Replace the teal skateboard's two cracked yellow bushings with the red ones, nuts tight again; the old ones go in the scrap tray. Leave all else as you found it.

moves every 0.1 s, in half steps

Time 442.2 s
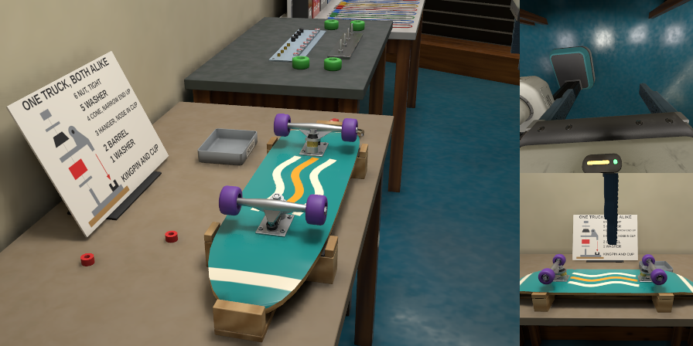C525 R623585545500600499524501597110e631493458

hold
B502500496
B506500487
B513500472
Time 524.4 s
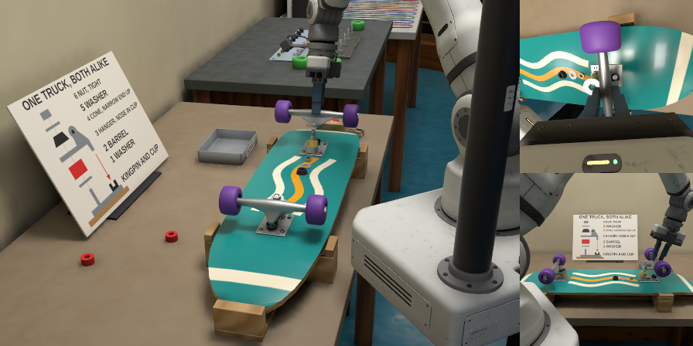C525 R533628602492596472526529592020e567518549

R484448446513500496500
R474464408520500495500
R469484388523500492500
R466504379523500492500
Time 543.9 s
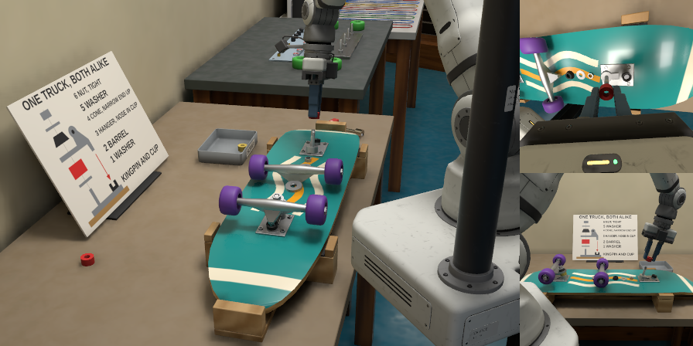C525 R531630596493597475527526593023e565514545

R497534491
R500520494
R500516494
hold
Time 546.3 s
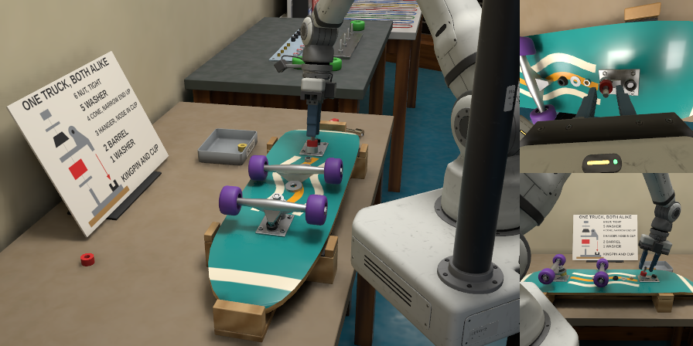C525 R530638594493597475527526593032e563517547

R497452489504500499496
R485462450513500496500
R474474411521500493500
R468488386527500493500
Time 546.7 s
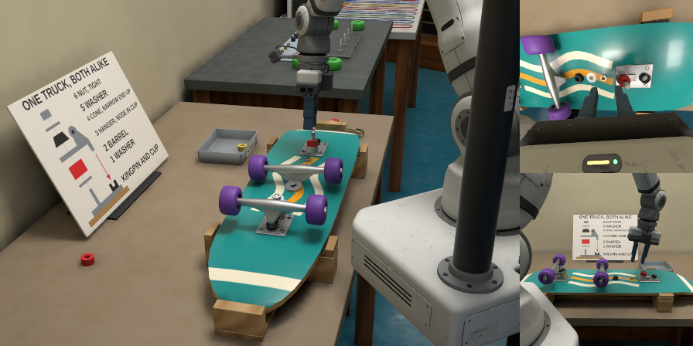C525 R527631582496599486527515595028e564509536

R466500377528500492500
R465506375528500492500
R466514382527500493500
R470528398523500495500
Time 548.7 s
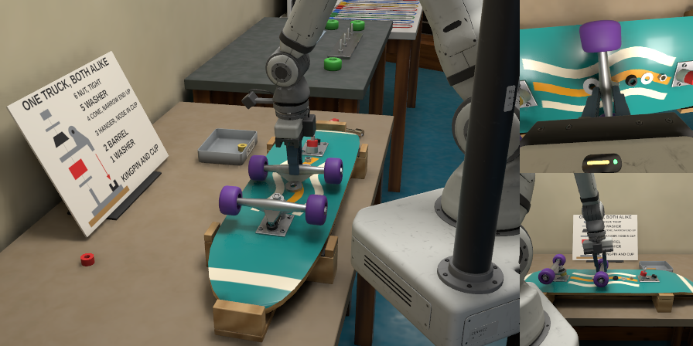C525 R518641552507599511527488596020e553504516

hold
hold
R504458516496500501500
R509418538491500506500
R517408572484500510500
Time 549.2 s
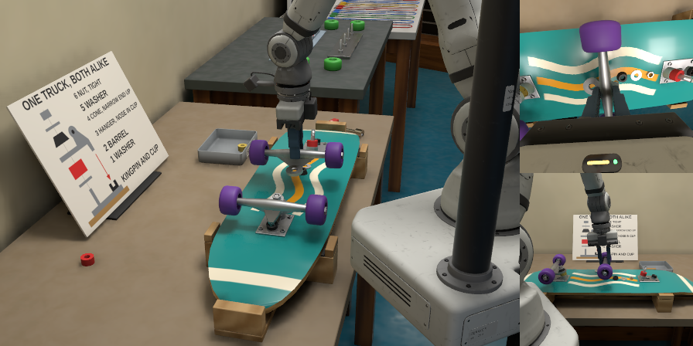C525 R519631557505600506527492596020e559501515

R527428599479502512500
R528454621474502511500
R529470628474500511500
R532486628474500511500
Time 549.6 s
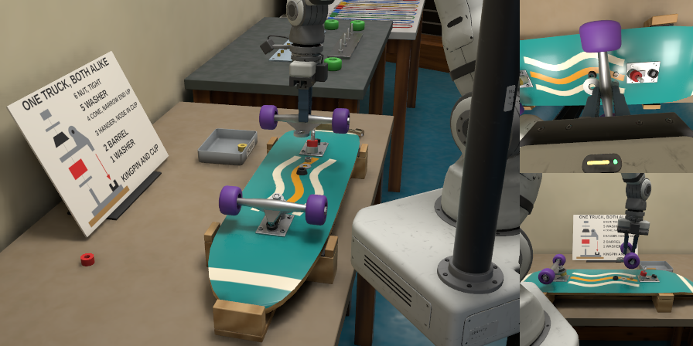C525 R525623581497599488527512595020e565503526

R531498626473500510500
R531504621474500508500
R528504606479500507500
R519502565487500504500
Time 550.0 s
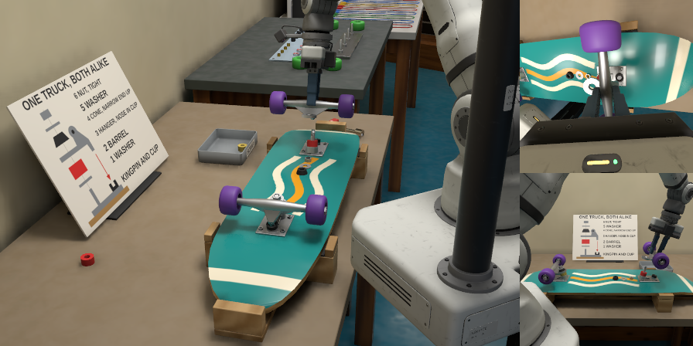C525 R530624602492596472526529592020e566515546

R507500524
hold
hold
hold
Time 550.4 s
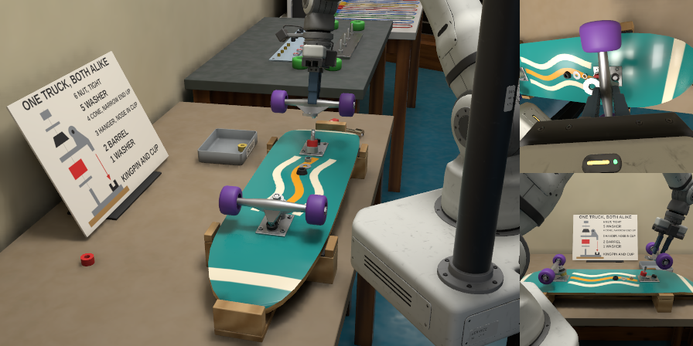C525 R531624605492595470526531592020e566518549

R507522490
R510542479
R509546480
R503534489
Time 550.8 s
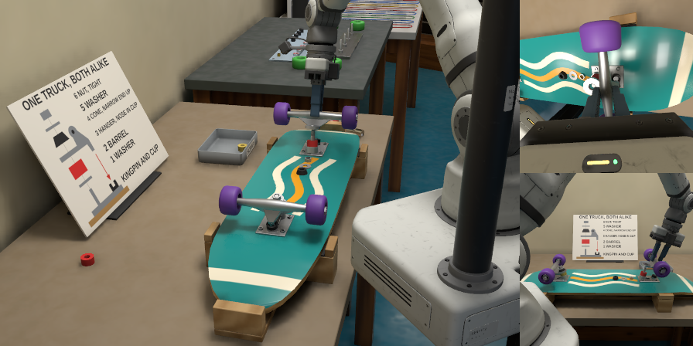C525 R532632602492595470526531591020e566519550

R497528491
R496528490
R497522491
R497516494
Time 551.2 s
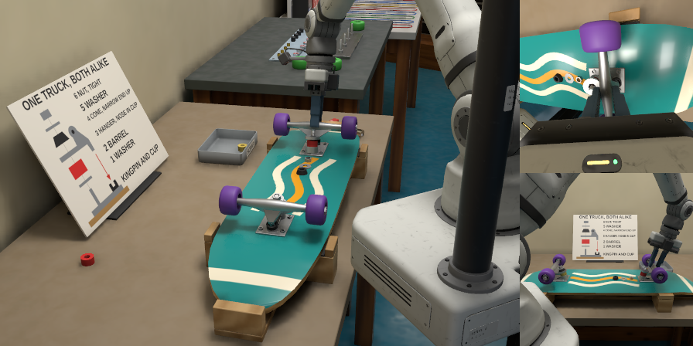C525 R532637601492595470526531592020e565521552

hold
hold
hold
R500498500500500500500
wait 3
R500500500500500500510
R500500500500500500507
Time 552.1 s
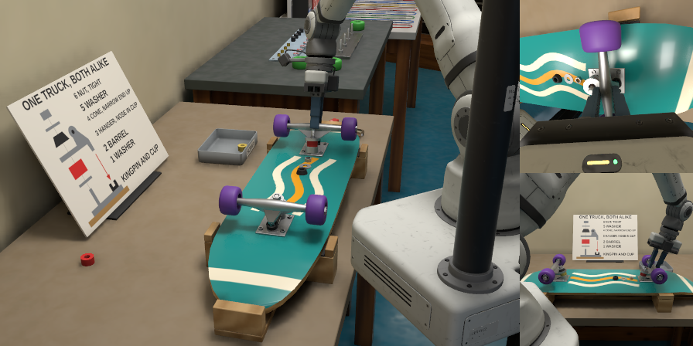C525 R532638601492595471526530592020e565521552

hold
hold
R500494500
R501482504500500503500
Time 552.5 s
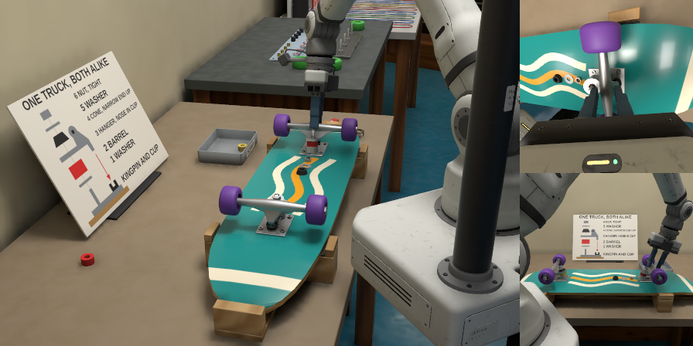C525 R532637601492595471526530592027e565521552

R503468509
R504462510
R500462503500510497507
R493468479503534492500
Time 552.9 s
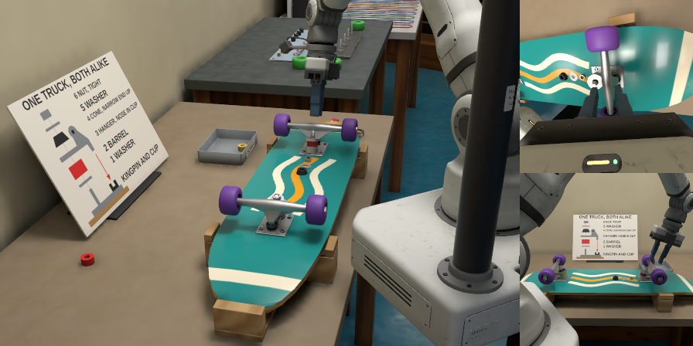C525 R532630602491595471531530590028e566518550

R485476456506558489500
R481484438507572487500
R480496433507576485500
R480504433507578485500
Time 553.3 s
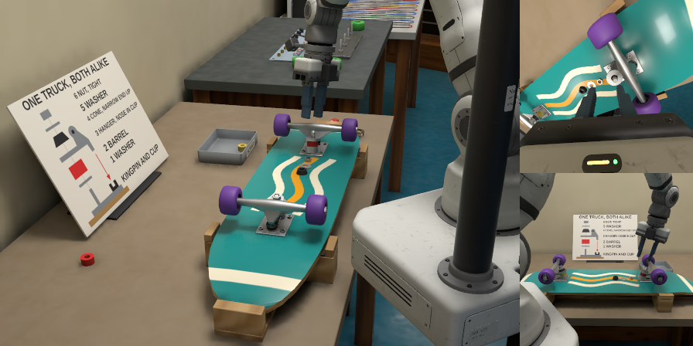C525 R528628590489598482573520565034e567510539

R478510432509580486500
R480514430509580486500
R481522432507580485500
R481528432506580486500
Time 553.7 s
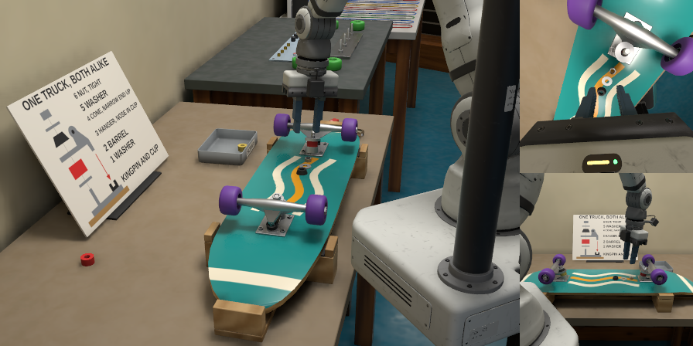C525 R525630578492599493597509524034e565504528

R483534433507576487500
R485544439507570487500
R488546453504556490500
R492530474500530494500
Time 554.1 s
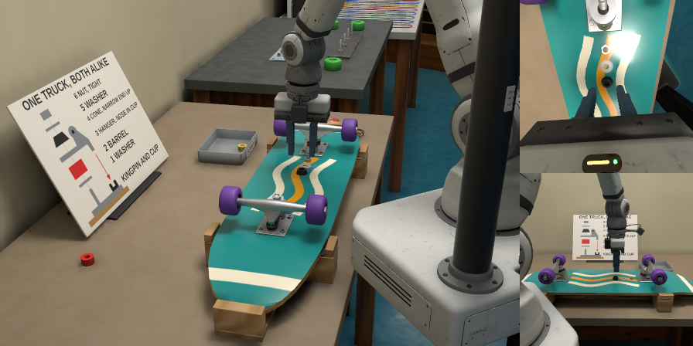C525 R521640565500600500596500474034e559505524

R497508491501510499500
R501498499
R501498499500500500500
R501500501
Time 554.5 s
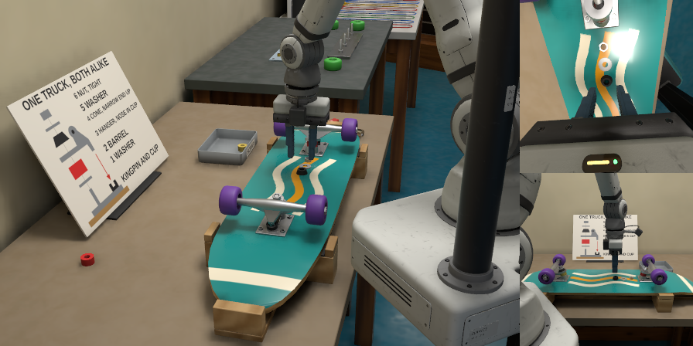C525 R521640564500600500596500472034e558505524

R501502501500500500497
R501518501
R500536500
R501544501
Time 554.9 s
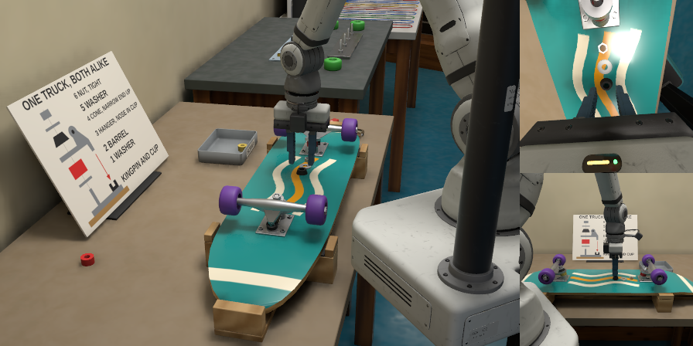C525 R522645565500600500596500472031e556507526

R501538501
R501526499
R500514500
hold
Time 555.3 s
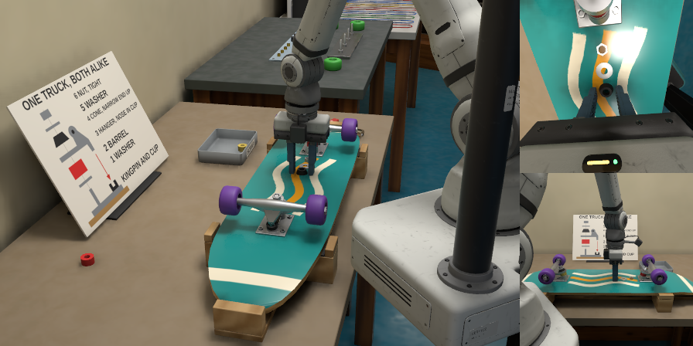C525 R522649565500600500596500472031e553510529

hold
R500500500500500500486
hold
hold
hold
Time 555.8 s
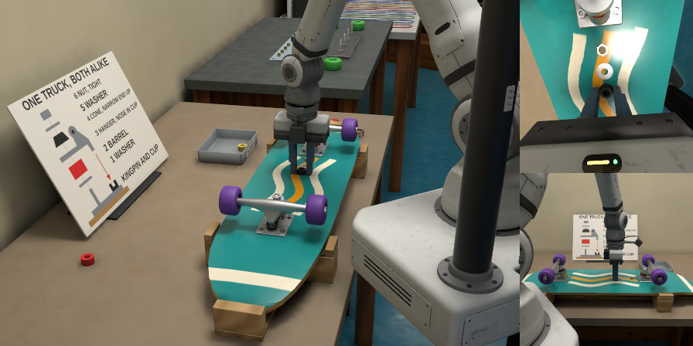C525 R522649565500600500596500472023e553510530

hold
hold
R500488500500500500492
R501472501
R505442514
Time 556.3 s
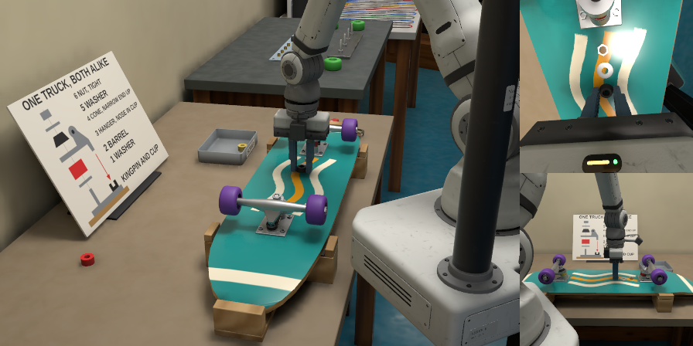C525 R522647565500600500596500472022e554508528

R510418530
R515408553496500501500
R520414570490500501500
R526438589480500505500
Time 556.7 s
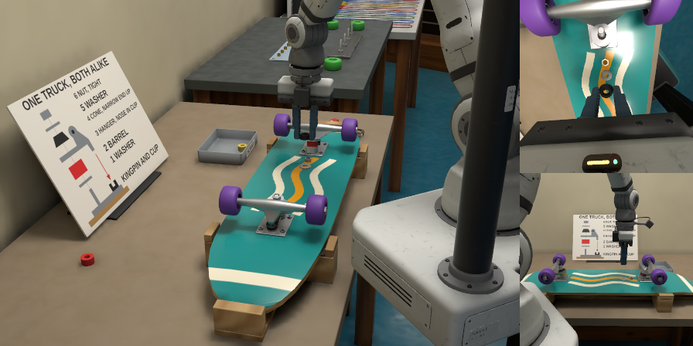C525 R524630574499600497596500472022e563503525

R527464599473500507500
R528490598469500508500
R524502585472500508500
R515504553483500505500
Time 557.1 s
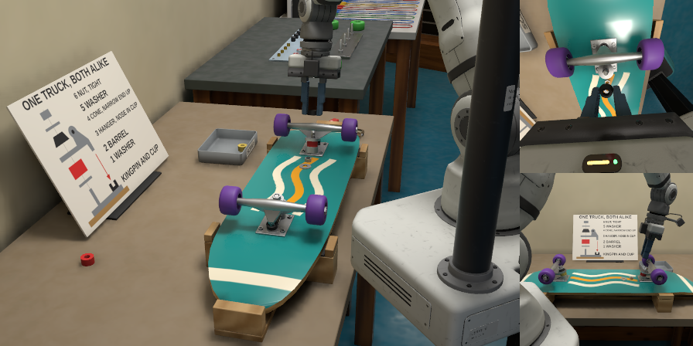C525 R530626593494597477596500472022e566511540

R507502521
hold
R500500497
hold
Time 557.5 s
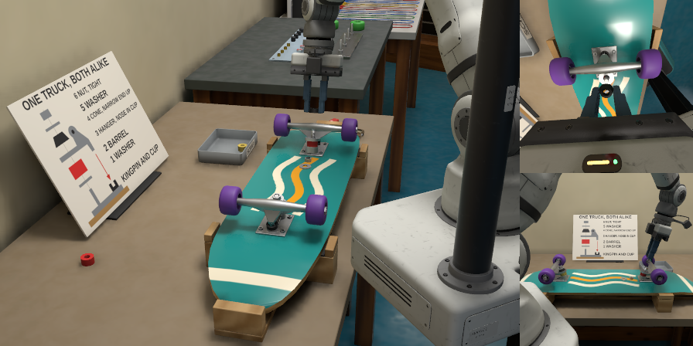C525 R531626596493597475596500472022e566513543

hold
hold
hold
hold
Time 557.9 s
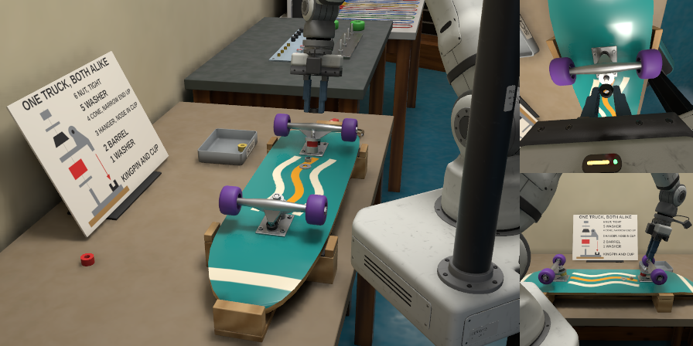C525 R531626596493597475596500472022e566513543

R499528493
R497554489
R497556489
R497534494
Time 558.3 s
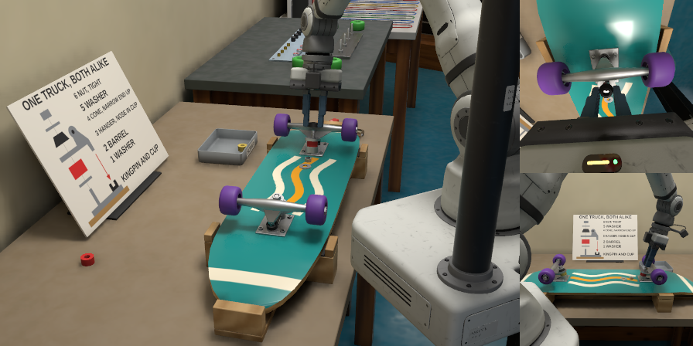C525 R530634594493597475596499472022e564515546

R499522493
R499522493
R497526494
R499522496
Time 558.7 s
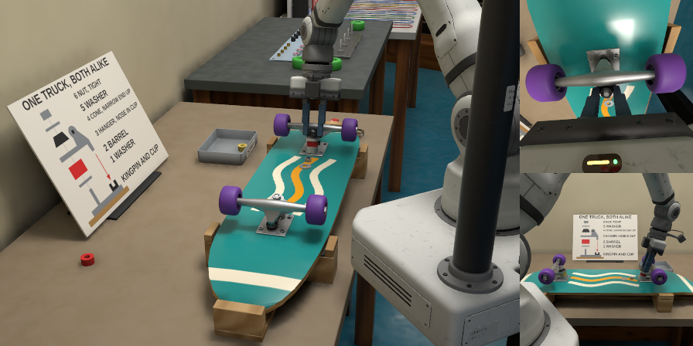C525 R530640593493597475596500472022e563517547

R500512497
hold
hold
R500502500500500500510
R500502500500500500509
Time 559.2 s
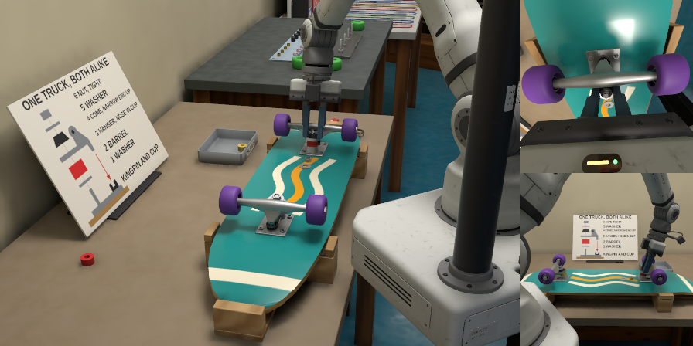C525 R530640593493597475596500472026e563518547

hold
hold
R501488501
R503466509
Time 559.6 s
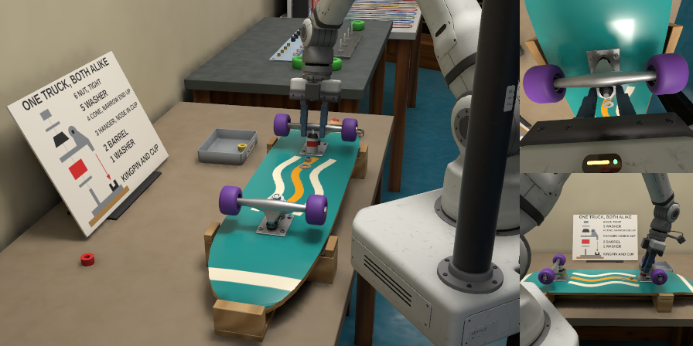C525 R530639593493597475596500472031e563517547

R499452496506500500503
R491458467514500497500
R481480435521500493500
R476506415527500490500
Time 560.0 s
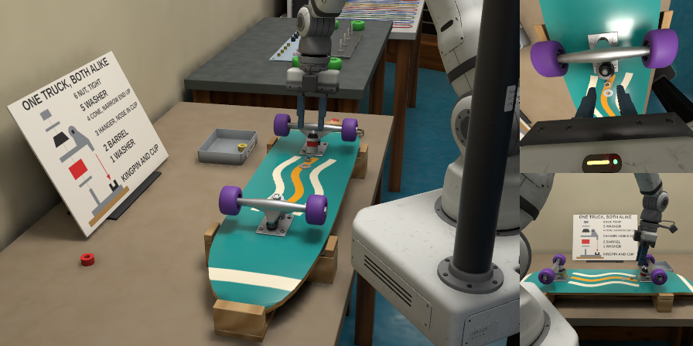C525 R528632587495598483596500472034e564510538

R476534415526500492500
R480554428523500495500
R485550453516500496500
R493528479
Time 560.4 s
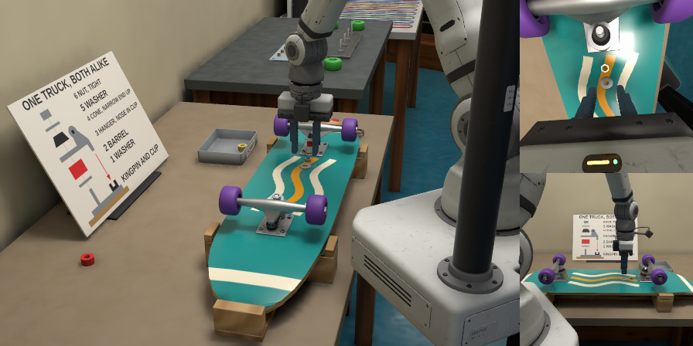C525 R524642573500600500596500472034e559507529

hold
hold
hold
R501528501500500500497
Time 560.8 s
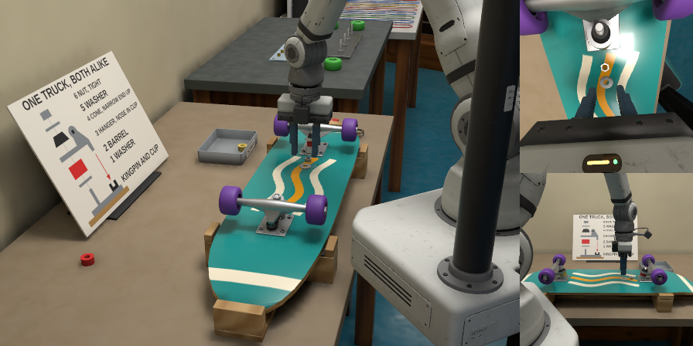C525 R524642572500600500596500472034e558507529

R503550503
R503546503
R500520503
R501504499
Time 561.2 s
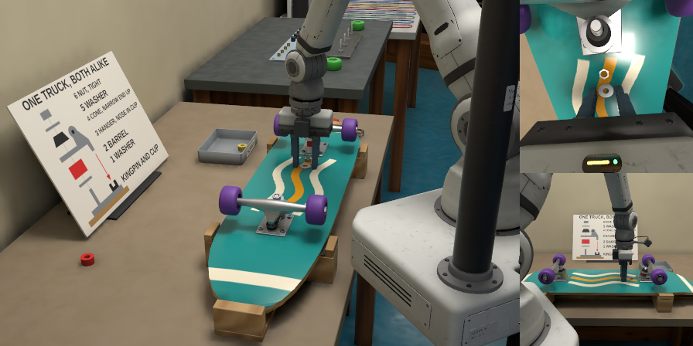C525 R524649573500600500596500472031e555511534

hold
R500500500500500500489
hold
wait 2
R499500499500500500494
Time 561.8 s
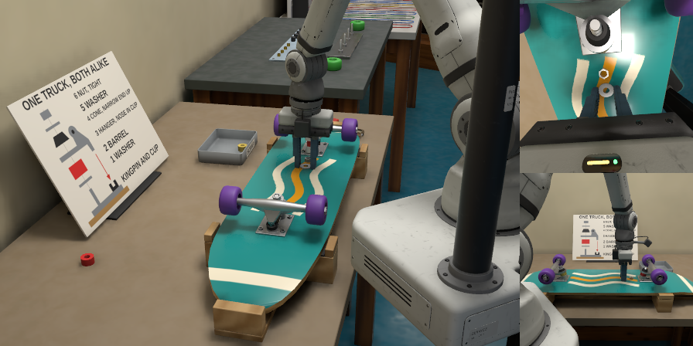C525 R524650573500600500596500472024e555511534

hold
R500500500
hold
hold
hold
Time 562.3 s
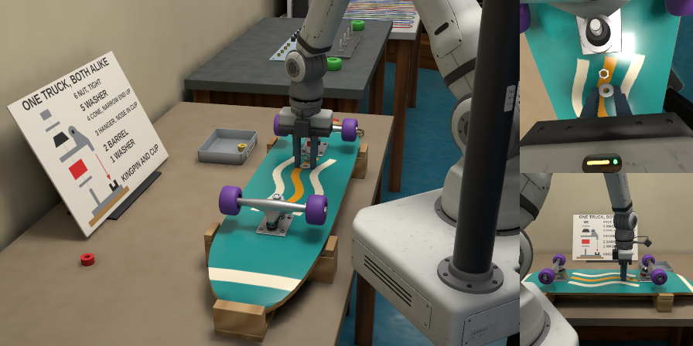C525 R524650573500600500596500472024e555511534

R500488500
R501472501
R505436514
R509406533499500501500
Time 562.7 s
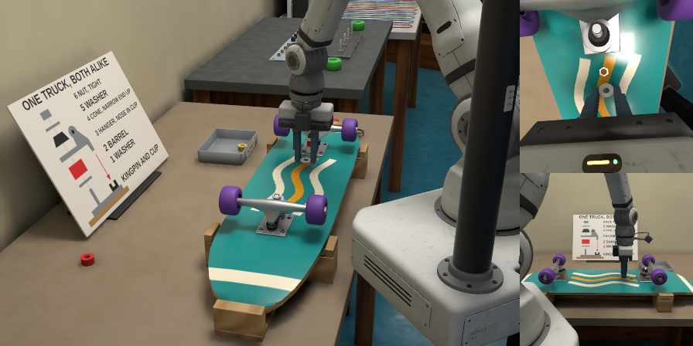C525 R525644574500600500596500472024e558508531

R518396558489500503500
R523412578477500505500
R526450595466500508500
R526482595463500511500
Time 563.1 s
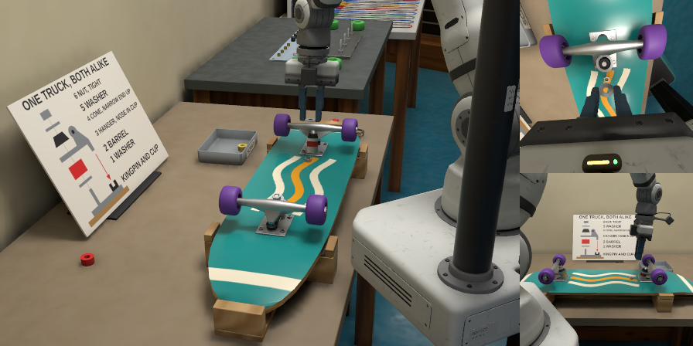C525 R528627586497599490596500472024e566507534

R516500562473500510500
R507502524
hold
hold
